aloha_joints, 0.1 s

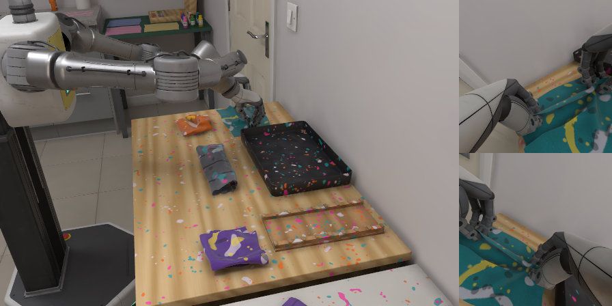R joints 79 45 -80 89 -127 55 -104, 705 -64 833, 4 16 -99, 100 0 5, 2, tips 18 46 132, 25 63 134, 6 64 134, -11 62 132. L joints 52 38 -56 104 31 -75 74, 711 85 835, 5 -18 -98, -100 -1 -5, 0, tips 18 -46 132, 24 -61 135, 7 -61 134, -11 -57 131. Torso joints 634. Base. Camera 383 -1298 1427, 17 85 -49, 98 -22 -4
[0.915, 0.661, -0.972, 1.820, 0.534, -1.303, 1.286, 0.00, 0.018, -0.046, 0.132, 0.024, -0.061, 0.135, 0.007, -0.061, 0.134, -0.011, -0.057, 0.131, 1.386, 0.789, -1.403, 1.553, -2.212, 0.966, -1.807, 0.02, 0.018, 0.046, 0.132, 0.025, 0.063, 0.134, 0.006, 0.064, 0.134, -0.011, 0.062, 0.132, 0.634, 0.000, 0.000, 0.000]

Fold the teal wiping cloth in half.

[0.941, 0.669, -0.953, 1.830, 0.569, -1.330, 1.276, 0.00, 0.018, -0.050, 0.131, 0.024, -0.057, 0.134, 0.007, -0.060, 0.134, -0.011, -0.057, 0.131, 1.410, 0.801, -1.392, 1.556, -2.183, 0.979, -1.825, 0.00, 0.018, 0.050, 0.130, 0.024, 0.061, 0.133, 0.006, 0.063, 0.134, -0.011, 0.062, 0.132, 0.634, 0.000, 0.000, 0.000]
